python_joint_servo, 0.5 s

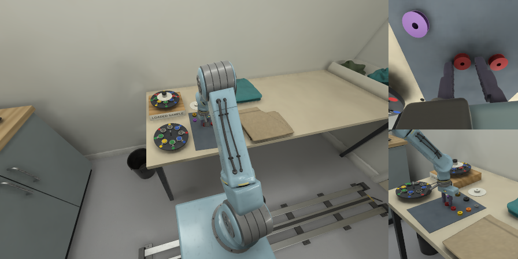R joints -6 42 -12 99 1 47 -35, 595 -22 25, 1 0 -100, 17 -99 0, 31. Torso joints 452. Camera 17 167 638, 65 -15 -74, -23 -97 0
arm.servo_j([-0.106, 0.736, -0.217, 1.725, 0.017, 0.815, -0.617])
arm.gripper.move(0.031)
torso.move(0.452)

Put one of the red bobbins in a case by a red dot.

arm.servo_j([-0.104, 0.740, -0.215, 1.726, 0.020, 0.809, -0.616])
arm.gripper.move(0.000)
